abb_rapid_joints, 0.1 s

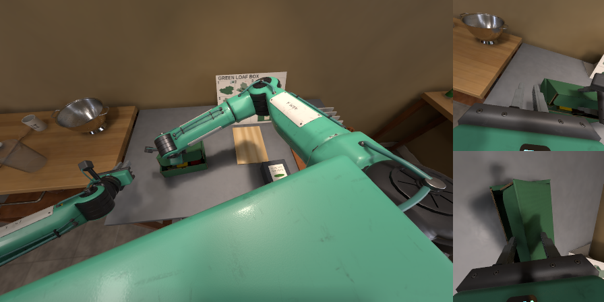R joints 76 10 -107 96 50 -77 16, 557 39 131, 39 -6 -92, 91 -15 39, 52. L joints 57 64 -95 131 -8 -60 92, 536 248 218, 86 -12 -50, -13 -99 2, 18. Torso joints 841. Base. Head -22 57. Camera 120 -24 758, 50 -21 -84, -38 -93 0
T_ROB_R: MoveAbsJ [76.2,10.1,-107.1,95.7,50.3,-77.3,15.8], vmax, fine, tool0;
T_ROB_R: g_MoveTo 52.3;
T_ROB_L: MoveAbsJ [56.8,64.3,-94.6,130.8,-8.5,-59.9,92.5], vmax, fine, tool0;
T_ROB_L: g_MoveTo 18.3;
Set_torso [840.7];
Set_base [0.0,0.0,0.0];
Set_head [-22.2,57.0];

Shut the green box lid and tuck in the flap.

T_ROB_R: MoveAbsJ [74.9,9.3,-109.3,96.4,44.4,-78.1,19.7], vmax, fine, tool0;
T_ROB_R: g_MoveTo 48.3;
T_ROB_L: MoveAbsJ [57.5,65.1,-94.1,131.4,-7.3,-59.7,91.7], vmax, fine, tool0;
Set_head [-22.1,56.9];
